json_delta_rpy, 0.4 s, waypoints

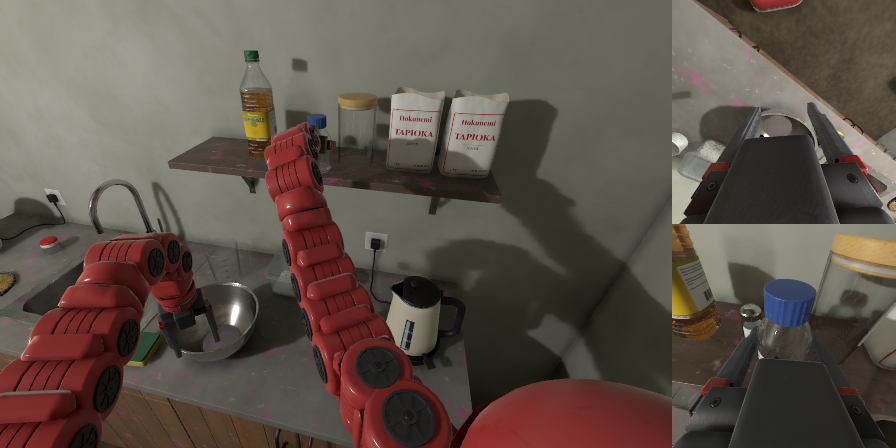R 868 -429 569, 73 -61 -31, -64 -77 0, 67. L 685 -11 243, 0 0 -100, 5 100 0, 68. Camera 162 -48 842, 71 -44 -55, -52 -85 0

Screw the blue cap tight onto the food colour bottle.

{"right": {"position": {"x": 0.0, "y": 0.3, "z": -1.7}, "grip": 1.00}, "left": {"position": {"x": 0.0, "y": -0.1, "z": 0.2}}}
